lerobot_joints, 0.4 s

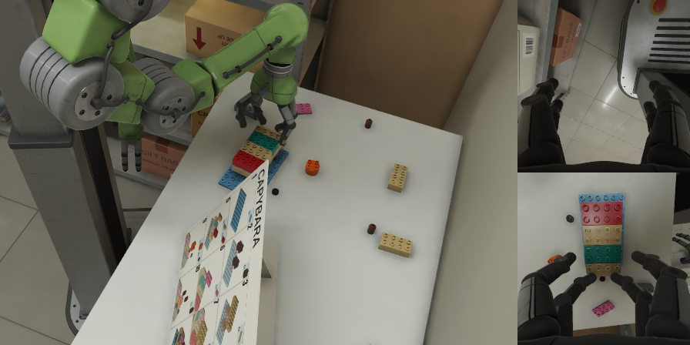R joints -40 -37 73 57 133 127 28, 317 -10 894, -8 -12 -99, -84 55 0, 80, tips 18 -48 147, 18 48 146, -18 18 147, -18 -20 147. L joints -20 -17 -10 33 154 17 -52, -26 261 525, -8 13 -99, -1 -99 -13, 126, tips 18 74 147, 18 -74 147, -18 -74 147, -18 74 147. Torso joints 822. Base. Camera 172 -843 1815, 10 61 -79, 99 -8 6
{"right_j1.pos": -40.3, "right_j2.pos": -36.6, "right_j3.pos": 72.9, "right_j4.pos": 57.5, "right_j5.pos": 132.7, "right_j6.pos": 126.7, "right_j7.pos": 28.3, "right_grip.pos": 63, "right_thumb_x.pos": 18.4, "right_thumb_y.pos": -47.8, "right_thumb_z.pos": 146.9, "right_index_x.pos": 18.4, "right_index_y.pos": 48.3, "right_index_z.pos": 146.2, "right_middle_x.pos": -18.4, "right_middle_y.pos": 18.1, "right_middle_z.pos": 147.1, "right_ring_x.pos": -18.4, "right_ring_y.pos": -19.7, "right_ring_z.pos": 147.0, "left_j1.pos": -20.0, "left_j2.pos": -16.9, "left_j3.pos": -9.7, "left_j4.pos": 33.2, "left_j5.pos": 153.8, "left_j6.pos": 16.5, "left_j7.pos": -52.4, "left_grip.pos": 100, "left_thumb_x.pos": 18.4, "left_thumb_y.pos": 74.0, "left_thumb_z.pos": 146.6, "left_index_x.pos": 18.4, "left_index_y.pos": -74.1, "left_index_z.pos": 146.5, "left_middle_x.pos": -18.4, "left_middle_y.pos": -74.1, "left_middle_z.pos": 146.5, "left_ring_x.pos": -18.4, "left_ring_y.pos": 74.1, "left_ring_z.pos": 146.5, "t1.pos": 821.8, "forward.pos": 0.0, "left.pos": 0.0, "turn_left.pos": 0.0}

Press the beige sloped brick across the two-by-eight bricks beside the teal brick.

{"right_j1.pos": -40.2, "right_j2.pos": -36.3, "right_j3.pos": 72.1, "right_j4.pos": 57.5, "right_j5.pos": 133.2, "right_j6.pos": 125.9, "right_j7.pos": 28.7, "right_grip.pos": 63, "right_thumb_x.pos": 18.4, "right_thumb_y.pos": -48.4, "right_thumb_z.pos": 146.9, "right_index_x.pos": 18.4, "right_index_y.pos": 47.9, "right_index_z.pos": 146.2, "right_middle_x.pos": -18.4, "right_middle_y.pos": 16.2, "right_middle_z.pos": 146.8, "right_ring_x.pos": -18.4, "right_ring_y.pos": -16.7, "right_ring_z.pos": 146.5, "left_j1.pos": -20.0, "left_j2.pos": -16.9, "left_j3.pos": -9.7, "left_j4.pos": 33.3, "left_j5.pos": 153.8, "left_j6.pos": 16.5, "left_j7.pos": -52.4, "left_grip.pos": 100, "left_thumb_x.pos": 18.4, "left_thumb_y.pos": 74.0, "left_thumb_z.pos": 146.6, "left_index_x.pos": 18.4, "left_index_y.pos": -74.1, "left_index_z.pos": 146.5, "left_middle_x.pos": -18.4, "left_middle_y.pos": -74.1, "left_middle_z.pos": 146.5, "left_ring_x.pos": -18.4, "left_ring_y.pos": 74.1, "left_ring_z.pos": 146.5, "t1.pos": 821.8, "forward.pos": 0.1, "left.pos": 0.0, "turn_left.pos": 0.0}
